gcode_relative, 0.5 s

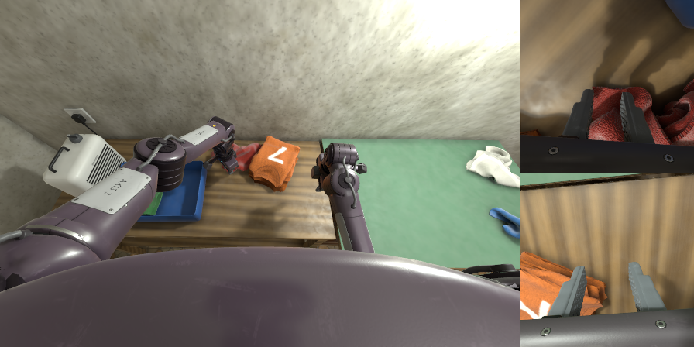R 444 -211 152, 14 0 -99, -99 0 -14, 44. L 586 147 8, 5 4 -100, 76 65 7, 28. Base. Head 0 60. Camera 123 -1 779, 50 0 -87, 0 -100 0

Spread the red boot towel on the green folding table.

G4 P0
